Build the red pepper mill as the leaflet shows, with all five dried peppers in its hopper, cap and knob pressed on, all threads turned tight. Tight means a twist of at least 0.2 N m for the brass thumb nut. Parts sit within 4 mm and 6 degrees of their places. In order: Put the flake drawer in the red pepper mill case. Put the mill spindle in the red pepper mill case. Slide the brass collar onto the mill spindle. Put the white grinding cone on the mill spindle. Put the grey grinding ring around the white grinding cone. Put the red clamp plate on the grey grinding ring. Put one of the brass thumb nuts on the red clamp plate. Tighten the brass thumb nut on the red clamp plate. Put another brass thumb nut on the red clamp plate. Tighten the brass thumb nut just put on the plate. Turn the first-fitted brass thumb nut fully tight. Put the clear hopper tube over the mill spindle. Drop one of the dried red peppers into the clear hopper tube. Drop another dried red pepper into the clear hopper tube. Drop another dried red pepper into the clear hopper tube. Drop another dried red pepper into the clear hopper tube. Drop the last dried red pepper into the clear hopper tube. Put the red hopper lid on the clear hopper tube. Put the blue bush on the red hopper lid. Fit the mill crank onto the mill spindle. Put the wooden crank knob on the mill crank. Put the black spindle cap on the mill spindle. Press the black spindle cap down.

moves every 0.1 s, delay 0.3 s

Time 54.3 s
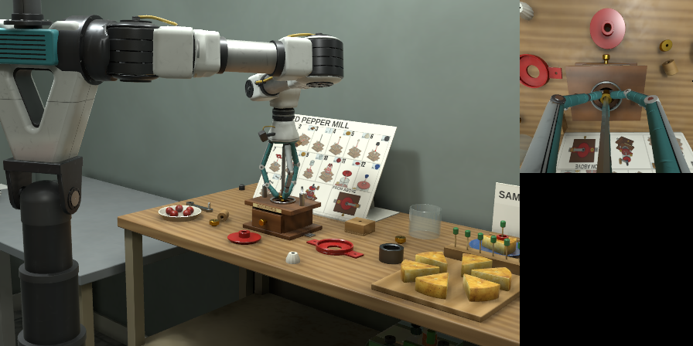C513 R518618715501600501470499595020t500483700i514508700m485507700e530523625

R499455499t500492500i507504500m493505500
R499442499t500487500i512507501m488508501
R499433499t500487501i512507501m488508501
R498430499t500492500i508505500e500476498
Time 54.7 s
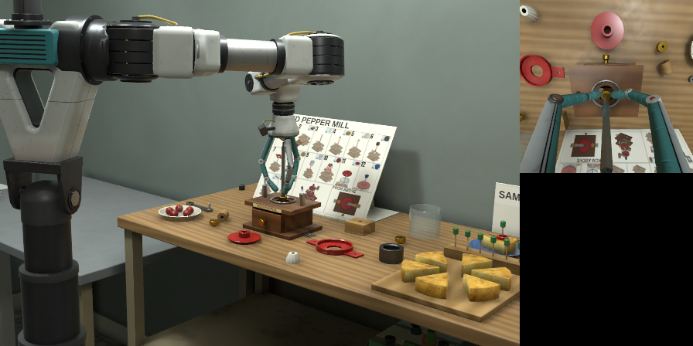C513 R518613715501600501470499595025t500480699i516509699m483508699e531522625

R498428498m497502500e500476497
R498433493e500476495
R500458476e505489478
R501489458e509502462
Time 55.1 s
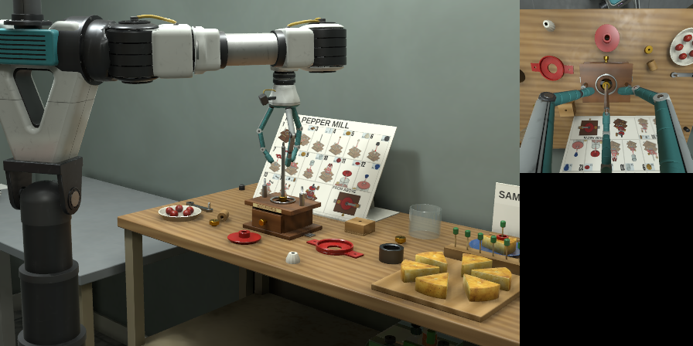C513 R518592715501600501470499595054t500466700i529516699m471517700e531516623

R503515445e511511448
R503529441
R502534440
R502536440
